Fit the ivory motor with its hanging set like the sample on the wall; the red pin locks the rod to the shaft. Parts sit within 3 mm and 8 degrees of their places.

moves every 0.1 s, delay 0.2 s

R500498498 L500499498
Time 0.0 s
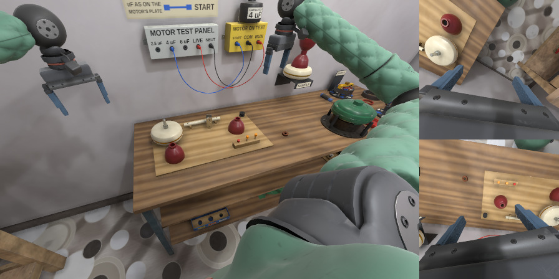C542 R567561425500600500422500438110e651560348 L398571364500600500422500437110e333533257 E461541

hold
R500499498e498494502 Le502500505
Re500490501 L500499499e502498506
Re500486499 Le502496506
Re501485499 L500500498e501495506
Re501484499 Le501494505
Re501484499 Le501494505
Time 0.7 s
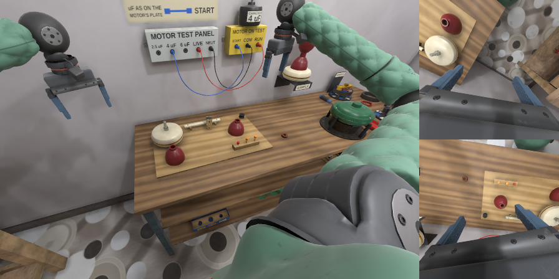C542 R567566425500600500422500438110e652562347 L398575364500600500422500437110e332536257 E461542

Re500485500 Le501495506
R499497499e500483500 L500498499e502494506
Re500485501 Le502496506
R500498498e498491502 L500498498e502498505
hold
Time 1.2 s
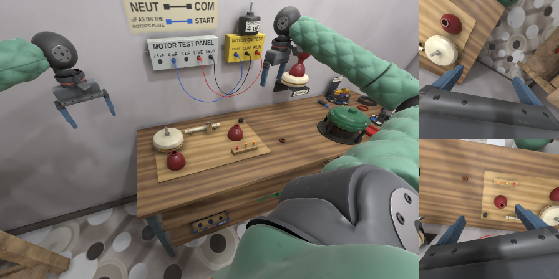C542 R567576425500600500422500438110e654563344 L398585364500600500422500437110e331540257 E461541

hold
hold
hold
hold
L499499498
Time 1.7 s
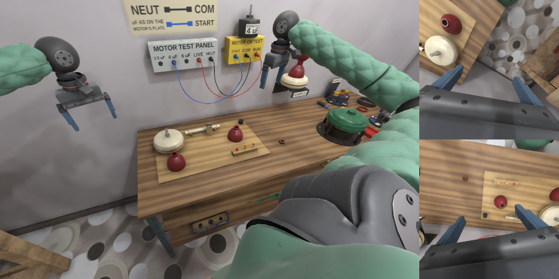C542 R567577425500600500422500438110e654564344 L398587364500600500422500437110e331541257 E461541

R498498499 L498499497 B500500499
R495498501500499500500 L497498496500499500500 B500501497
R493498502 L496498495 B500503494
R490498503500498500500 L494498493500498500500 B501504491
R487497504501498500500 L492499491500498500500 B501504489
R485497506501497500500 L491499491500497500500 B501505488
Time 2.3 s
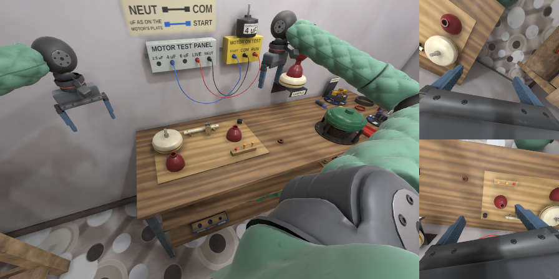C542 R565577426500600499423500437110e653563345 L397587363500600500423500437110e330541255 E461541

R484498507500497500500 L491499490500497500500 B501506486
R481498508500497500500 L489498488501497500500 B501506483
R478498508500496500500 L487498487501496500500 B502507481
R477498508500496500500 L488498486500496500500 B502508480
R475498509500496500500 L486499485500496500500 B502508479
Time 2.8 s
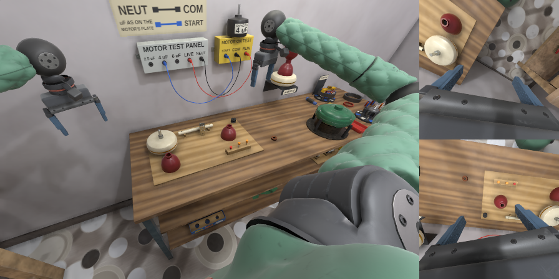C542 R555577431500600500427500432110e648558353 L391587358500600500427500432110e327542248 E461541

R473498509500495500500 L486499484500495500500 B502508478
R473498509501495500500 L486498483500495500500e495500488 B502509477
R472498509501496501500 L486498483500496500500e495499487 B501510476
R471497508500495501500 L486498482500496500500 B502510476
R471497507500495500500 L486498481500495500500 B502509476
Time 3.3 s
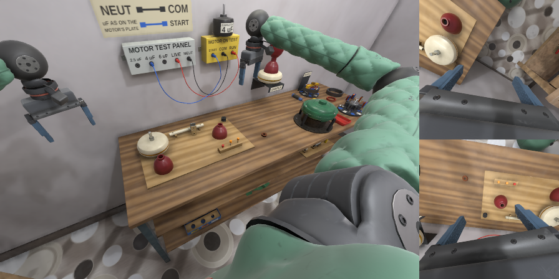C542 R543577437500600500432500427110e641551361 L385587351500600500432500426110e324542239 E461541

R471498508500495500500e476487521 L487499482500495500500 B502509476
R472499507500495500500e476490520 L488499483500495500500 B502509477
R473499507500496500500 L488498482500495500500 B502509477
R473497505501496500500 L488498482500496500500 B502508478
R475497504501496500500 L490498483500496500500 B501508480
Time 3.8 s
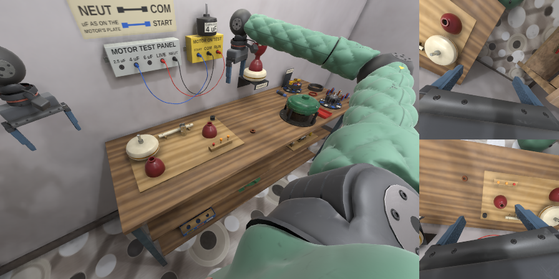C542 R526577442500600499440500420110e629544371 L377586341500600500440500420110e320542228 E461541

R477498503500496500500 L491498485500496500500 B501508481
R479498502500497500500 L492499485500497500500 B501507482
R481498502500497500500 L492499487500497500500 B502506484
R483498502500497500500 L494499489500497500500 B501505487
R486498502501498501500 L494499490 B501505488
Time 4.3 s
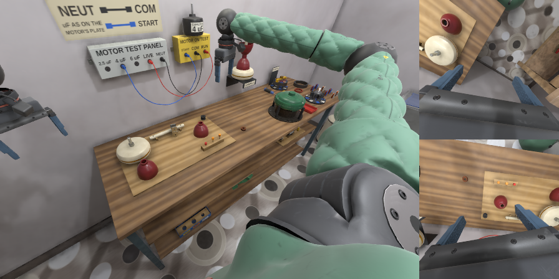C542 R515576444500600500445500417110e621540377 L373586335500600500445500417110e318543221 E461541

R488498500501498501500 L496499491500498500500 B501504490
R491497499 L498498493 B501503493
R494498499500499500500 L498498495 B500502496
Le501499504
hold
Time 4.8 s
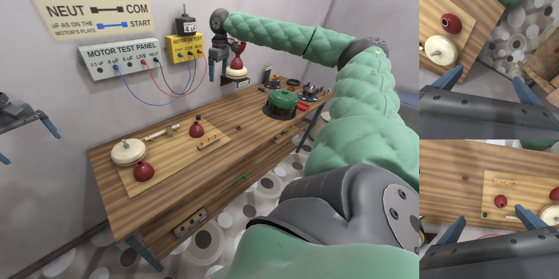C542 R509576446500600500448500415110e617537379 L370586331499600500448500415110e317543216 E461541

R500498498
L500499498
hold
hold
hold
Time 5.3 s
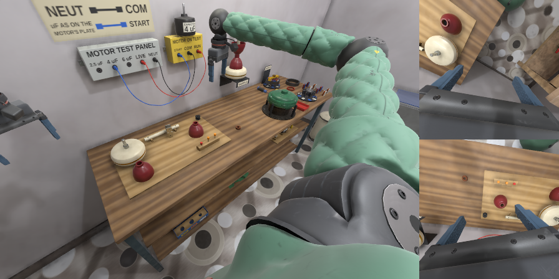C542 R508577446500600500448500415110e616537379 L370586331499600500448500415110e317542216 E461541

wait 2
E512500
E539500
E572500
E598500
E606500
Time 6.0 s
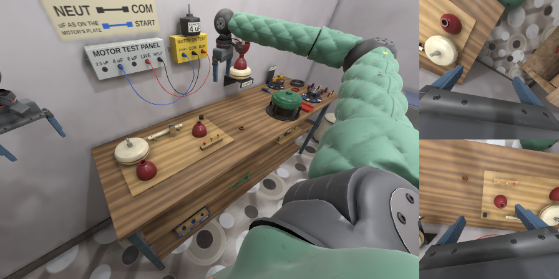C542 R527576444500600500441500419110e629537369 L379586341499600500441500420110e317542231 E466541

E593500
E561500
hold
hold
hold
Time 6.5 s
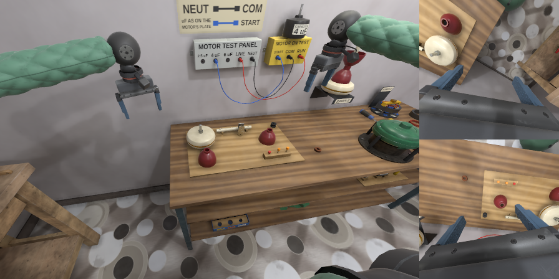C542 R617576411500600500412500453110e677537299 L440586381500600500412500453110e336542309 E492541

hold
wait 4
R500499499
R501499499501500500500
R503500499502500499500
R505501498503501499500
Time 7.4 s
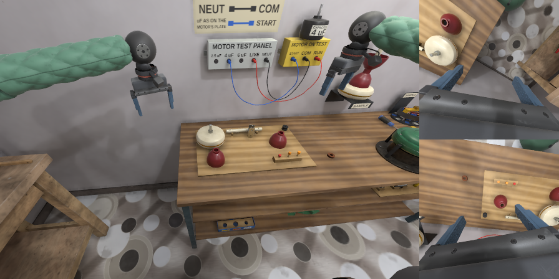C542 R625577406500600500410500457110e680537291 L446586384500600500410500457110e340542316 E494541

R506501499504501499500
R507502499504500499500
R508502499504500499500
R509503499505501499500
R511504500506501498500e502500495
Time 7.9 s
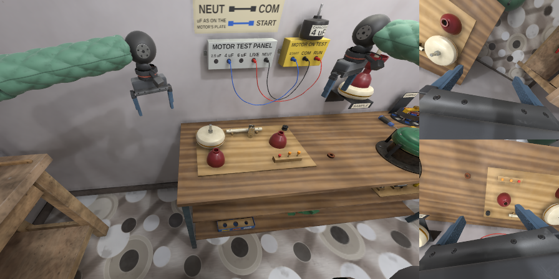C542 R629579406502600507410504457110e682539287 L446586384500600500410500457110e340542316 E494541

R512504499507500498500e502501495
R512504499507500498500e503502493
R513505499507500498500
R514505499508500498500
R514506499509500498500
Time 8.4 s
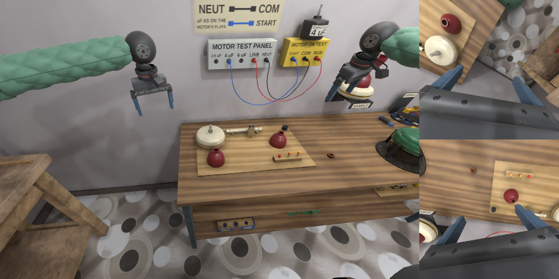C542 R636582406505598519410512459110e685541280 L446586384500600500410500457110e340542316 E494541

R515507499510500498500
R515507498510499497500
R514507497510499497500
R513506498511499498500
R512507498511498498500
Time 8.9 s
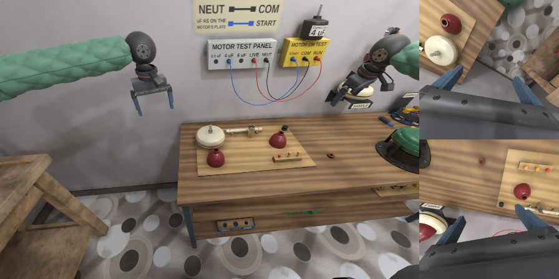C542 R644586406509594534411522461110e688547272 L446586384500600500410500457110e339543317 E494541

R512508497512497497500
R510507496512497497500
R508507496513497497500
R504506496513496497500e503517482 Le504502505
R502507495514495497500e502521481 Le504502505
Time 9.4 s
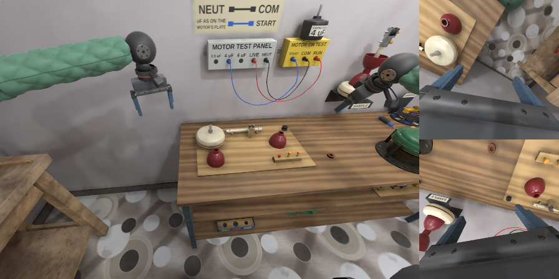C542 R651592405511582556414536464110e691556257 L446586384500600500410500457110e339543317 E494541

R500505496515494497500e501523481
R495504496516493497500e501524479
R492505496517492497500e499525482
R487501499517491496500e498524487
R484497501516491495500e498521491
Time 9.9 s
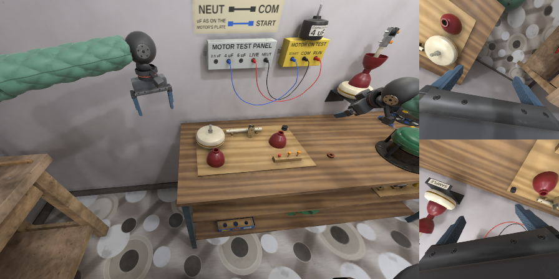C542 R650595404508566575420549466110e692567246 L446586384500600500410500457110e339542317 E494541

R483495503515491495500e498517495
R482493504515491495500e497515499
R482491506514491494500e498512502
R481490507513491494500e498510507
R480489508513491493500e498508510
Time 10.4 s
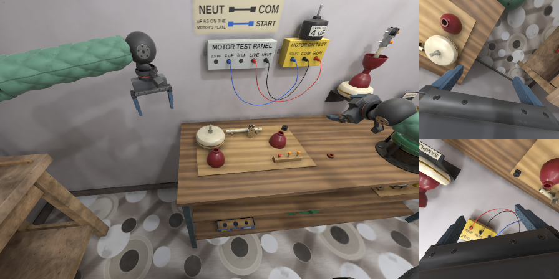C542 R641594407498540592432566470110e690583239 L446586384500600500410500457110e340543317 E494541

R480488508512491493500e498507511
R479487508512491493500
R478488507512491492500
R475488506512490492500
R473488505512490491500
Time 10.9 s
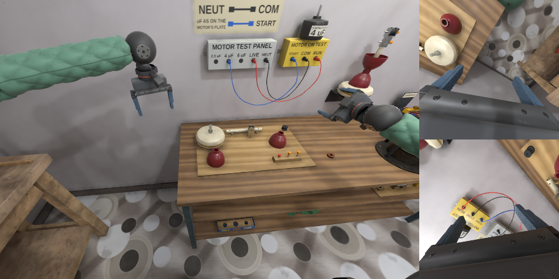C542 R632589411488521597444579476110e689588242 L446586384500600500410500457110e340542317 E494541

R472488503512490491500
R470489501512489491500
R469490500512489491500
R468491499512488491500
R466492498511488490500
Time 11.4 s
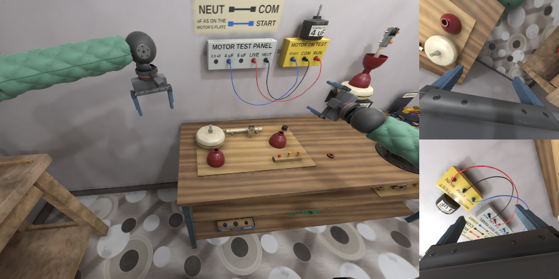C542 R615583414469501595464593487110e688593248 L446586384500600500410500457110e340542317 E494541

R464493496511488490500
R462494494512487489500
R462496492512487489500
R462498491511487489500
R461500489511486488500e496502520
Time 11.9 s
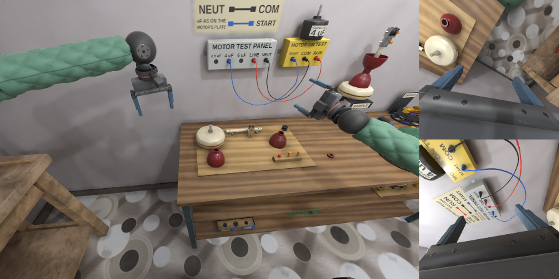C542 R596581413448490585484599502110e686597255 L446586384500600500410500457110e340542317 E494541

R461501488511486488500e495503521
R461503487511486488500e494504522
R462504486510486488500e494504521
R463507484510485487500
R464509483510485487500
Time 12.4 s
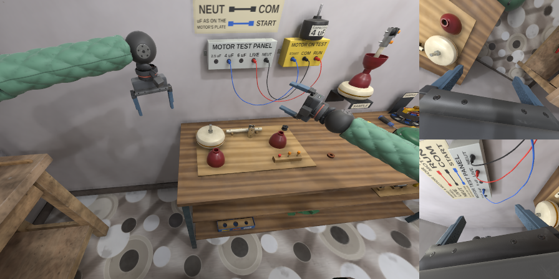C542 R576583408426489567504598520110e684598264 L446586384500600500410500457110e340542317 E494541

R465511483510486487500
R468513483510486487500
R470514482509486486500
R471516481509485485500
R474517482508486486500
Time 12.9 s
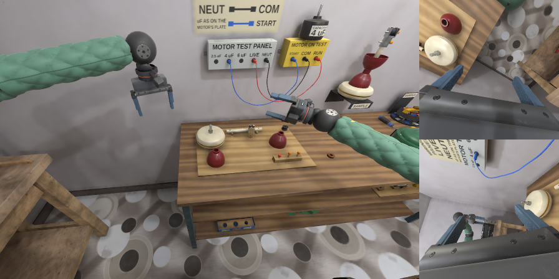C542 R558590399410499544519589541110e682597273 L447586384499600500410500457110e340542317 E494541

R476519482508486486500
R480520483508486485500
R482521483508486485500e493499521
R484522484508487485500e493498521
R487522484508487485500e492498521
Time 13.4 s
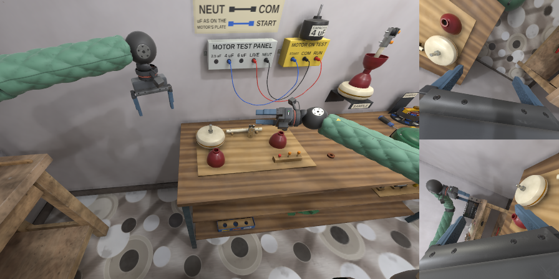C542 R547600391404517523527577558110e680596280 L447586384500600500410500457110e340542317 E494541

R490522486506487485500e492499520
R493523487506487484500e492499520
R496523488506488484500e492497520
R499522489506488485500e493495519
R501521490506488485500e492496519
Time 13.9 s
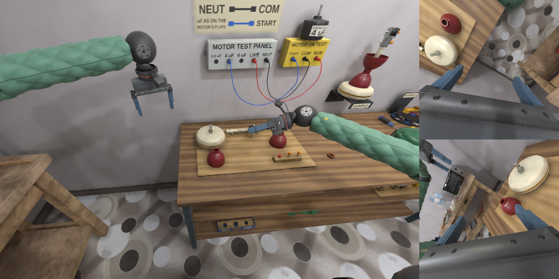C542 R542615383410544502531558575110e677591289 L447586384500600500410500457110e340542317 E494541

R504520492506489484500e493495518
R506519493505490484500e493493518
R508518494505490484500e493493517
R510517496505490485500e492495517
R512516497505491485500e493494516
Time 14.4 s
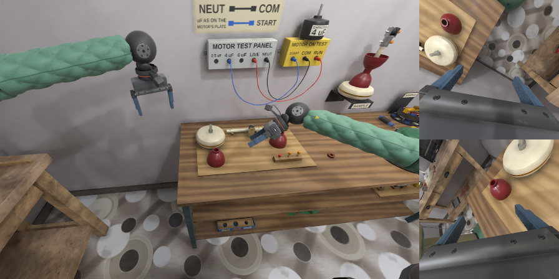C542 R544625380425566492529543586110e676587295 L447586384500600500410500457110e340542316 E494542

R513515498504491485500e493494516
R515513499504492485500e493493515
R516511501504493485500e493492515
R517510501504493485500e493492515
R517508502503493486500e494491514
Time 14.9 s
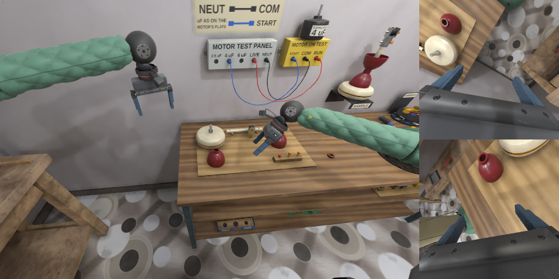C542 R551634379447584488524528593110e674582300 L447586384500600500410500457110e340542316 E494541

R518506502503494486500e494492513
R518504503503494486500e494492513
R518504503503495487500e494493512
R518502504503495488500e494493511
R518501504503496488500e494493511
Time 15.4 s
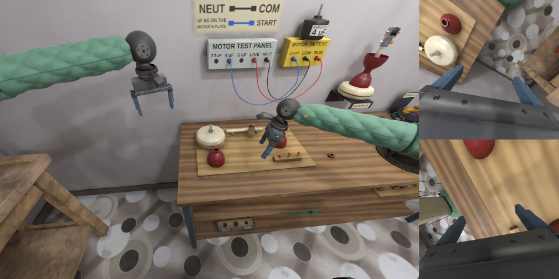C542 R562639381474596489518516597110e673575306 L447586384500600500410500457110e340542316 E494541

R518499504502496488500e494494511
R517499504502496489500e494493511
R516498504502497489500e494492511
R515497504502497489500e495493510
R515496504502497490500e495495509
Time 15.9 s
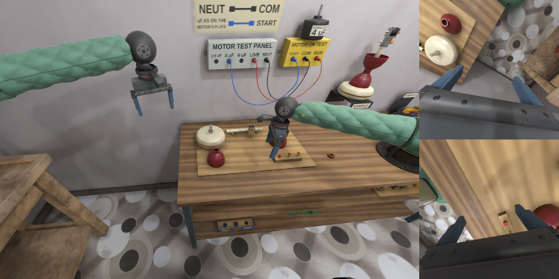C542 R572640384495600492513509599110e672570308 L447586384500600500410500457110e340542316 E494542

R514496503502498491500e495496508
R513495503502498492500e495495508
R512495503502498492500e495493509
R511496503501498493500
R510495502501499494500
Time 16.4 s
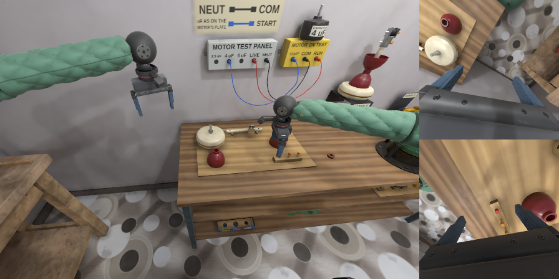C542 R580638387512599495510503599110e671566310 L447586384500600500410500457110e340542316 E494541

R509495502501499494500
R509495501501499494500e496495507
R507495501501499495500
R506495501501499496500
R504496501501499497500
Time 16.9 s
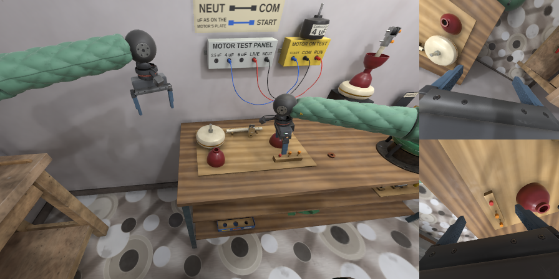C542 R585636388522597497508501600110e671563311 L447585384500600500410500457110e340542316 E494541

R503497500
R502498500500500498500
R501498499
hold
hold
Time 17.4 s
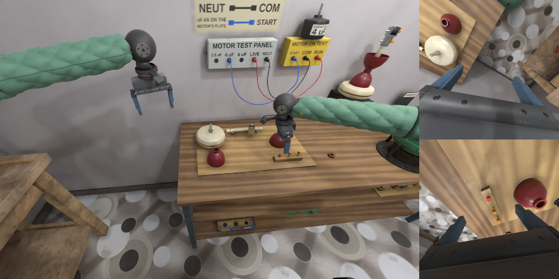C542 R587635389526597498507500600110e670562311 L447585384500600500410500457110e340542316 E494541

R499498499
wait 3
R499498498
R499497498
R499496498
hold
R499498499
hold
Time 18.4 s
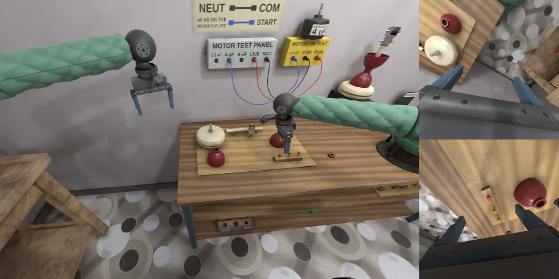C542 R587635388526597498507500600110e670562311 L447585384500600500410500457110e340542316 E494541

R499500499 L500500499
R499504499 L503502501501502500500
R499510499500500500460 L508505505501505499460
R499518499500500500460 L516510511502510498460
R499521500501500500460 L523515515503513498460
R499516500501500500460e494504507 L528518518504516498460e523511522
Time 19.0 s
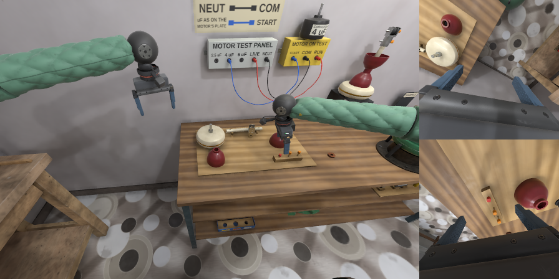C542 R587638389526597498507500600105e670564312 L450587386501600501408501462098e343544320 E494541

R499509499500500500464 L531521520505518498477e526512524
L532521521505518497500e526514523
L532522521505519497500
R499497499 L532521521505519497500
L532521521505519498500
